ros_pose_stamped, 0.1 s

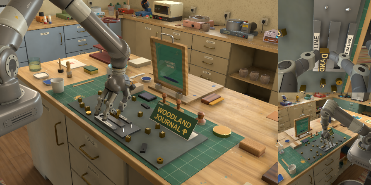R 537 -88 77, -5 1 -100, -98 19 5, 15, tips 0 -20 175, 30 96 176, 0 18 177, -30 95 176. Base. Camera -332 -832 693, 74 53 -42, 59 -81 2
pose: {position: {x: 0.5366, y: -0.0877, z: 0.0771}, orientation: {x: 0.637, y: -0.770, z: -0.020, w: 0.015}}
gripper: {position: 0.0151}
thumb: {thumb_x: 0.0000, thumb_y: -0.0204, thumb_z: 0.1752}
index: {index_x: 0.0303, index_y: 0.0957, index_z: 0.1762}
middle: {middle_x: 0.0000, middle_y: 0.0180, middle_z: 0.1775}
ring: {ring_x: -0.0303, ring_y: 0.0954, ring_z: 0.1758}
base: {forward: 0.0000, left: 0.0000, turn_left: 0.000}

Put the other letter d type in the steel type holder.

pose: {position: {x: 0.5367, y: -0.0904, z: 0.0669}, orientation: {x: 0.630, y: -0.777, z: -0.015, w: 0.016}}
gripper: {position: 0.0002}
thumb: {thumb_x: 0.0000, thumb_y: -0.0082, thumb_z: 0.1701}
index: {index_x: 0.0303, index_y: 0.0956, index_z: 0.1762}
middle: {middle_x: 0.0000, middle_y: -0.0028, middle_z: 0.1686}
ring: {ring_x: -0.0303, ring_y: 0.0959, ring_z: 0.1755}
